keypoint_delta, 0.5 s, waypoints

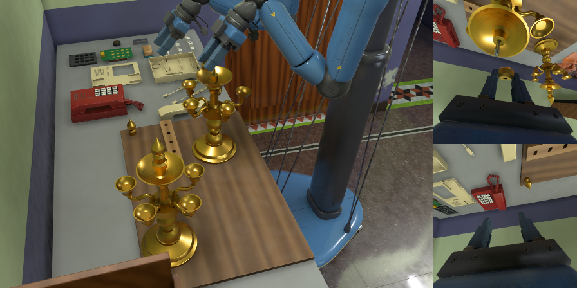R -187 688 1276, -63 76 -18, 27 0 -96, 59. L -24 591 1007, -60 75 -27, 40 0 -91, 32. Base. Camera 955, 0 66 75, 100 0 0

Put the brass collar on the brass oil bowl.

R500500500500500500500500500 L518496536489501527514501468 B500500500
